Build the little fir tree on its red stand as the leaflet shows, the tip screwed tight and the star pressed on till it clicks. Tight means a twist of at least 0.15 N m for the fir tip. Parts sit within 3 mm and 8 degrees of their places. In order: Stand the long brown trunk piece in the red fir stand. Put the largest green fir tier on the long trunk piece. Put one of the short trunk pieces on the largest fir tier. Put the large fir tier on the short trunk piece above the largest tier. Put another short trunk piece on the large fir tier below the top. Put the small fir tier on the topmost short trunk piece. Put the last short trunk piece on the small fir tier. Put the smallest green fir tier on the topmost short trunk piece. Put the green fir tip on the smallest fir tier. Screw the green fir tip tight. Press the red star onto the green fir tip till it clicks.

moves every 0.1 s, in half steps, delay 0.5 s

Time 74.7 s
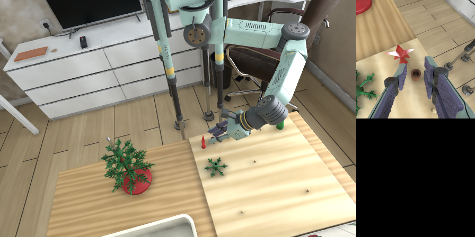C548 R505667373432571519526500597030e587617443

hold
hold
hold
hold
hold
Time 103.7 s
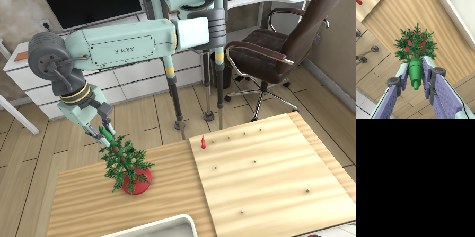C548 R430606339500600500427500432024e504567385

R499504498500616500500
R499504498500618500500
R499504498500616500500
R499504498500618500500
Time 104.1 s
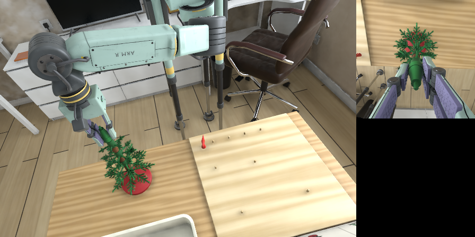C548 R430606339500600500400500498024e504570384

R499504498500620500500
R499504498500618500500
R499502498500616500500e500502500
R499502498500618500500
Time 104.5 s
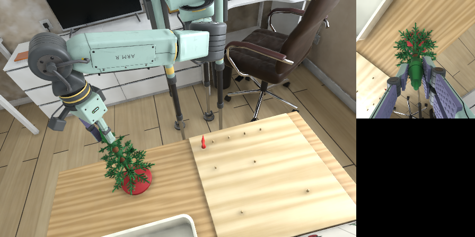C548 R430606339500600500430500572024e504573383

R500502500500618500500
R500502500500616500500
R500500500500616500500
R500500500500614500500e501490504
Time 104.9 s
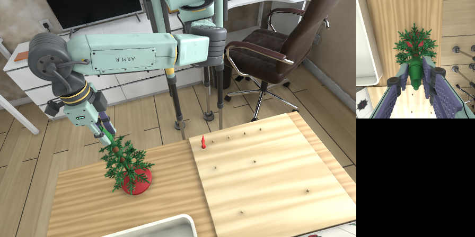C548 R430606339500600500506500600024e503575382

R500500500500616500500
R500500500500616500500
R500500500500618500500
R500500500500616500500
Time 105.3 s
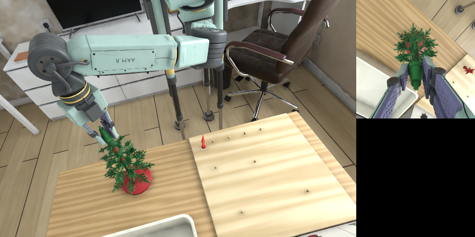C548 R430606339500600500579500562024e503576382

R500500500500608500515
R500500500500572500508
R500500500500530500500
hold
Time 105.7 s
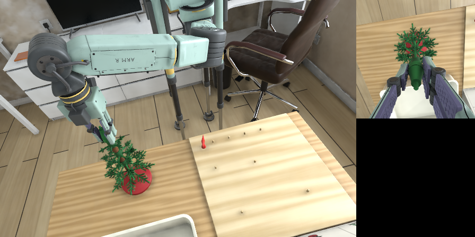C548 R430606339500600500596500474024e503576382

R500500500500492500500
R500500500500454500500
R500500500500412500500
R500500500500388500500
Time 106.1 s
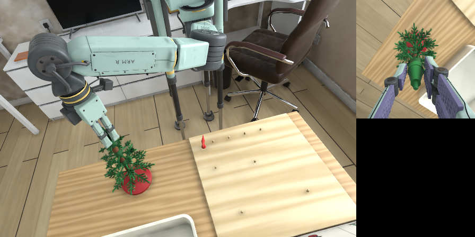C548 R430606339500600500577500436032e503577381

R500500500500384500500
R499500498500384500500
R499500498500386500500
R500498500500382500500
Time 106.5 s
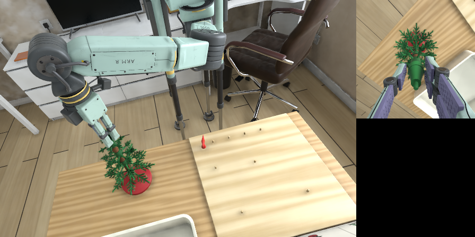C548 R430606339500600500593500464032e503577382

R502500499500382500500
R500500500500386500500
R500500500500386500500
R500500500500386500500
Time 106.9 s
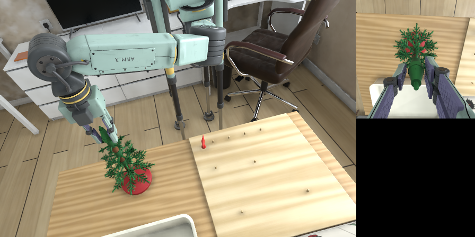C548 R430606339500600500590500544032e503574383

R502500499500384500500
R500500500500384500500
R500500500500386500500
R500500500500384500500
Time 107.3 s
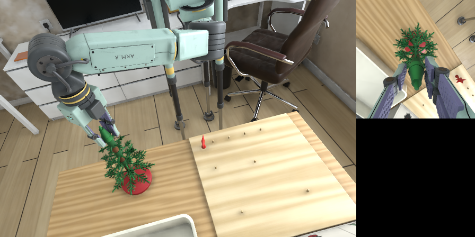C548 R430606339500600500527500596032e504571384

R502498499500384500500
R501498502500384500500
R501500502500386500500e503494503
R500500500500382500500
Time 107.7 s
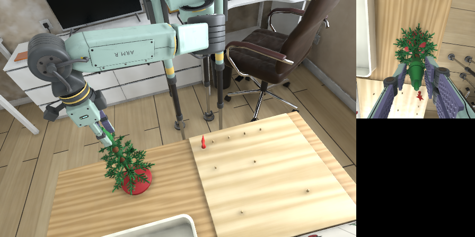C548 R430606339500600500439500579032e504568385

R502502499500382500500e503498501
R500500500500386500500e501504497
R499500503500386500500
R500500500500382500500e501496502
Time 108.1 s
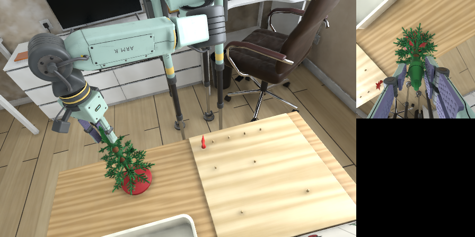C548 R430606339500600500402500519032e504565387

R500500500500386500500e501504497
R500500500500384500500
R500502500500392500500
R500498500500428500500
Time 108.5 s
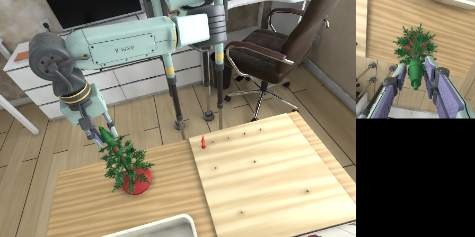C548 R430606339500600500420500439032e505564387

hold
R500500500500496500500
R500502500500500500468
hold
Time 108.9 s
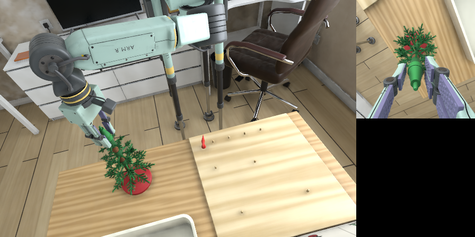C548 R430606339500600500488500401032e505563387

hold
hold
hold
hold
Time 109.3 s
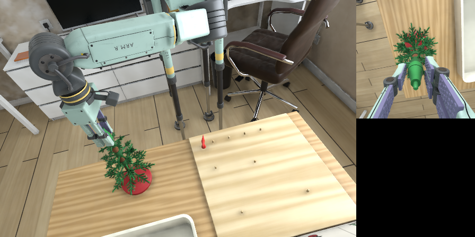C548 R430606339500600500501500400032e504562388

hold
hold
R499500498500546500500
R500500500500592500500
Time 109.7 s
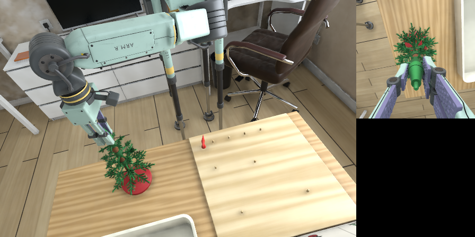C548 R430606339500600500501500400024e505562388

R500500500500616500500
R500500500500616500500
R499500498500616500500
R499500498500614500500
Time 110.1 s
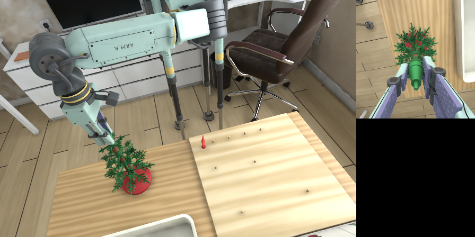C548 R430606339500600500491500400024e504563387

R500500500500614500500
R500500500498614501500
R499500498500618500500
R499500498500618500500
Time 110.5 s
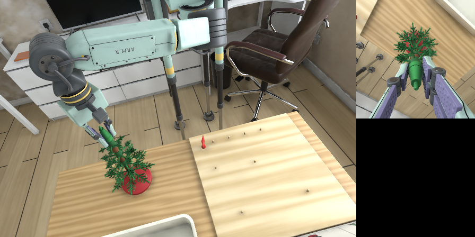C548 R430606339500600500414500449024e505567385

R500500500500616500500
R500500500500616500500
R499500498500616500500
R500500500500616500500e495518493
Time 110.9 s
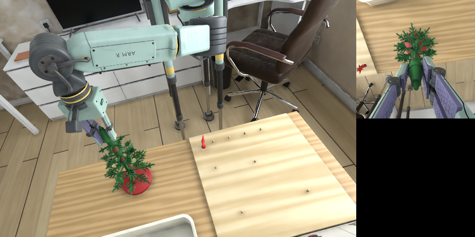C548 R430606339500600500402500519024e504570384

R500500500500616500500
R500500500498616501500
R500500500500616500500e501496502
R500500500500614500500
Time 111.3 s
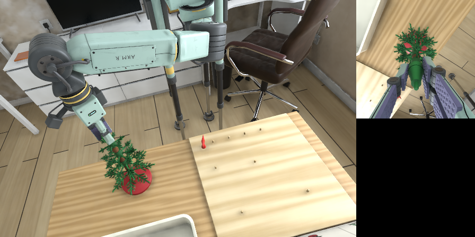C548 R430606339500600500448500585024e504573383

R500500500500616500500
R500500500500616500500
R500500500500616500500
R500500500500618500500e501488504
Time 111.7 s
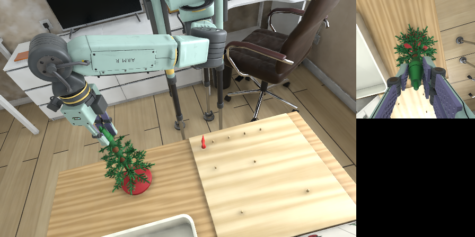C548 R430606339500600500527500596024e503575382

R500500500500616500500
R500500500500614500500
R500500500500616500500
R500500500500610500515
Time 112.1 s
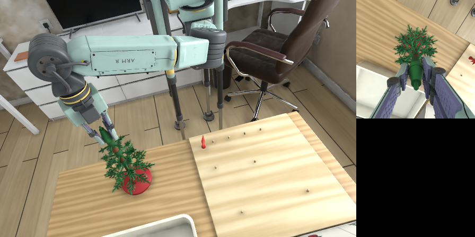C548 R430606339500600500594500534024e503577382

R500500500500570500508
hold
hold
R500500500500492500500
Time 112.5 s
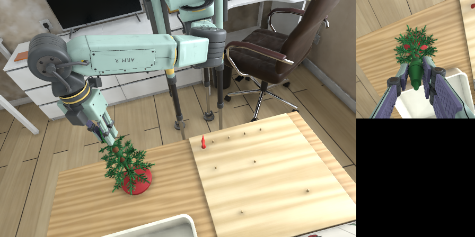C548 R430606339500600500589500454024e503576382

R500500500500454500500
R500500500500412500500
R500500500500388500500
R500500500500384500500
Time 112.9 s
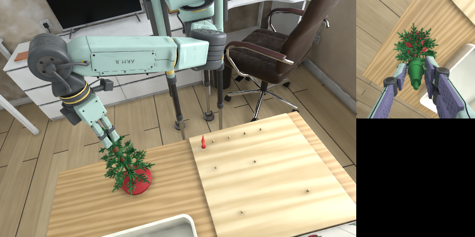C548 R430606339500600500577500437032e503577381

R499500498500384500500
R499500498500386500500
R500500500500384500500
R500500500500386500500
